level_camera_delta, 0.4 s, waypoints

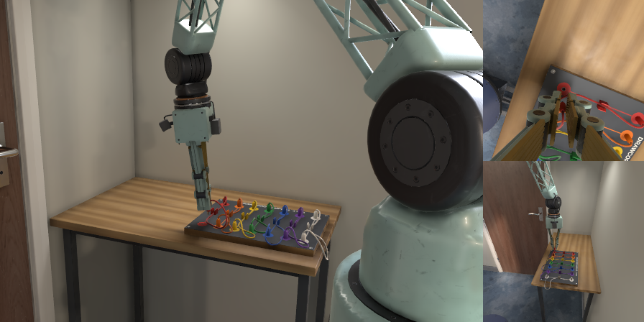R -82 401 1119, 12 99 -1, 8 0 100, 9. Base. Camera 1284, 1 25 97, 100 -3 0

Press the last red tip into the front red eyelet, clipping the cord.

R484517501501500500491 B500500500
